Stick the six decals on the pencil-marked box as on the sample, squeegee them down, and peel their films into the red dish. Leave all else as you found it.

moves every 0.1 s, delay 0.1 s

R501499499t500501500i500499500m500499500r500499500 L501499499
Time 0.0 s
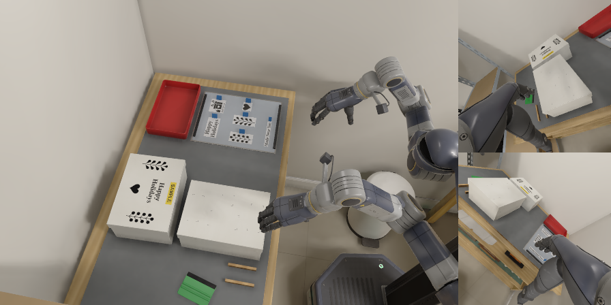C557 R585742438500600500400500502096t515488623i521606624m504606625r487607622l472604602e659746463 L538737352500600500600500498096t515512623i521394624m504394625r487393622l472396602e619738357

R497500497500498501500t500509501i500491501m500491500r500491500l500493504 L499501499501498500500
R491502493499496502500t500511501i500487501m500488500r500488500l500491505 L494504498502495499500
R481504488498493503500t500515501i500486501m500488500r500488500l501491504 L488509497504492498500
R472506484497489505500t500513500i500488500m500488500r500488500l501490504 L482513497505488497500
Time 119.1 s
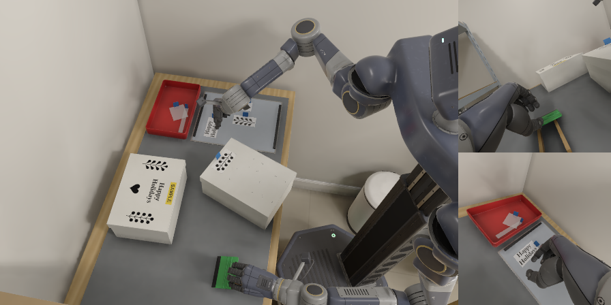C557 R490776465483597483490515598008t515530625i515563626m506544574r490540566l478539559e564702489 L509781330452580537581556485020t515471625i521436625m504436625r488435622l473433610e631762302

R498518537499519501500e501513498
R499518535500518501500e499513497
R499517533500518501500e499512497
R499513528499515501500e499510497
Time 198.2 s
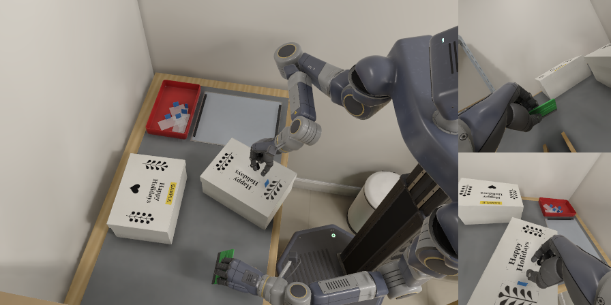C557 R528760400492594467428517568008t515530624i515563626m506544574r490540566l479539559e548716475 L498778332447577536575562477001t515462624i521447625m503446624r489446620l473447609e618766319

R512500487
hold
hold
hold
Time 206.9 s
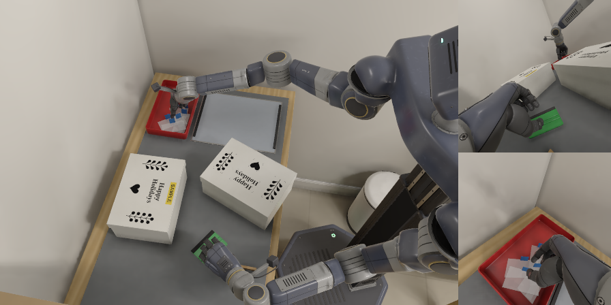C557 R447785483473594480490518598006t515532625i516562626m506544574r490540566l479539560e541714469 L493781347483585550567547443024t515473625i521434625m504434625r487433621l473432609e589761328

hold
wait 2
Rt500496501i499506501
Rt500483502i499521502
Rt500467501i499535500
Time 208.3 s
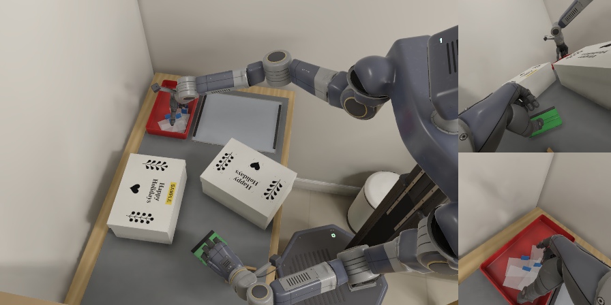C557 R447784481474595480486517598062t516495624i515601625m506544574r490540566l479539560e542714470 L497780346479585548569547445024t515473625i521434625m504434625r487433621l473432609e595763328

R506492488502485501500t499513494i499486496 L545489492496487507500
R506491486503483501500t500512486i499489491 L551487491495485508500
R505491485503482501500t501510485i500488484 L551486492495485508500
R504491485503482501500t500504491i501491486 L549487493496485508500
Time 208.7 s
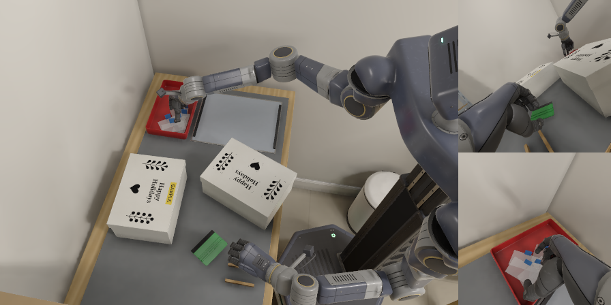C557 R449781476478595478462512592035t516513612i515583617m506544574r490540566l479539560e547714476 L517775342461585535574552457024t515473625i521434625m504434625r487433621l473432609e629764312

R504492485503482501500t500503495i500497493e509495509 L546488493496486508500
R505492486504482501500t500501500i500500501e509494509 L537491495497489506500
R505491486503481501500t500507498i500495500m500499499r500500499l500500499e508496508 L525494497498493504500
R505491486503481501500t500501500i500498499m500499500r500501500l501500500e507497507 L513497498499497502500
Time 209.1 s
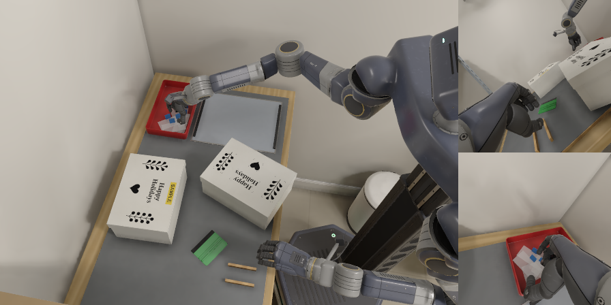C557 R451778469483596477438507578030t516516608i515578611m506544574r490540566l479539559e552712479 L532771339448582523575557467024t515473625i521434625m504434625r487433621l473432609e653753301

R504491486503482501500t500506499i501493497m500500498r500501498l500500499e509496507
R505492485503482501500t501510497i502490494m500500497r500500497l500500497e506495506 L501500499500500500500
R505492485503482501500t501512496i502489494r500500497l501500497
R505491485503481501500t500495499i499506500m500500502r500500502l500500501
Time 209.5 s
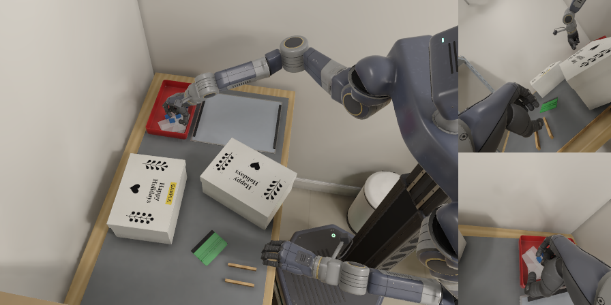C557 R453775463488597478418503558014t516527605i518567604m506544571r490540563l479539557e555710482 L533770339447582523575557468024t515473625i521434625m504434625r487433621l473432609e654752301

R506490485503481501500r500500502l500500502
R506491485503482501500m500500503
R505491485503482501500t500496501r500500501l500500501
R505491485503482501500e502493503
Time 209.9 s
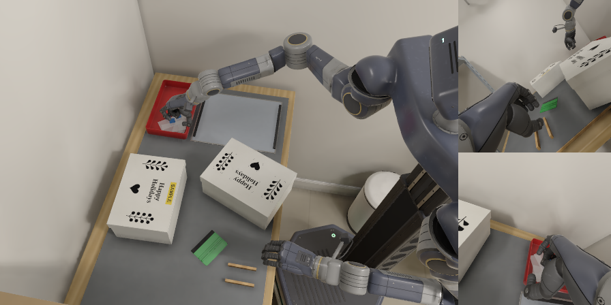C557 R455771457493598480405500533028t516517606i516577607m506544574r490540565l479539559e557708484 L533770339447582523575557468024t515473625i521434625m504434625r487433621l473432609e654752301

R505491484504481501500t500499500
R505492485504481500500
R505491485503482500500
R506491485503482501500
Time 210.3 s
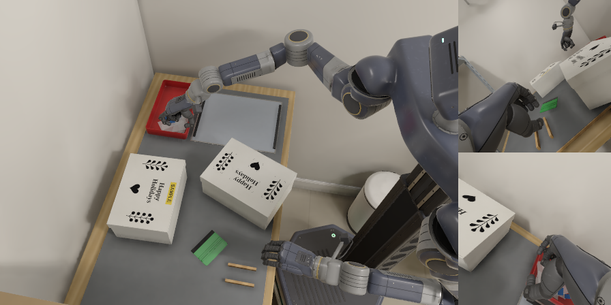C557 R456768452497599484400498508029t516517607i516577607m506543574r490540566l479539559e557706485 L533770339447582523575557468024t515473625i521434625m504434625r487433621l473432609e654752301

R506491484503481501500
R506492484503481501500
R505492485503481501500e496499498
R505491485503481501500
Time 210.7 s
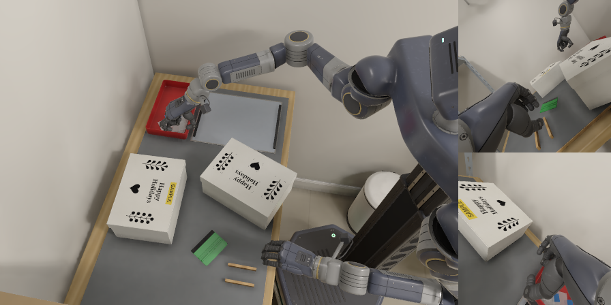C557 R458765445499599488402497480029t516517607i516577607m506543574r490540566l479539559e557707484 L533770339447582523575557468024t515473625i521434625m504434625r487433621l473432609e654752301

R506491485504482501500
R506492485504482501500
R505491485503482500500
R505491484503481500500
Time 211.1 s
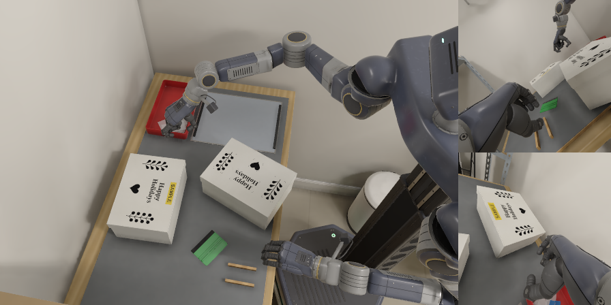C557 R460761439501600494412498453029t516517607i516577607m506543574r490540566l479539559e555707483 L533770339447582523575557468024t515473625i521434625m504434625r487433621l473432609e654752301

R506491484503481501500e491496495
R506492485503482501500
R506492486504482501500
R506491485504482501500
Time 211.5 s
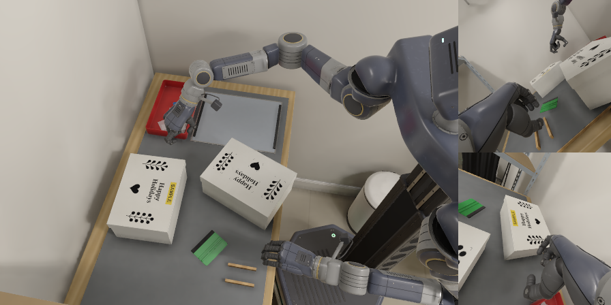C557 R462758432501600500431500428029t516517607i516577607m506543574r490540566l479539559e550706480 L533770339447582523575557468024t515473625i521434625m504434625r487433621l473432609e654752301

R506491484503482501500
R506492484503481501500
R506492485503481500500
R506493484503482500500e487493490
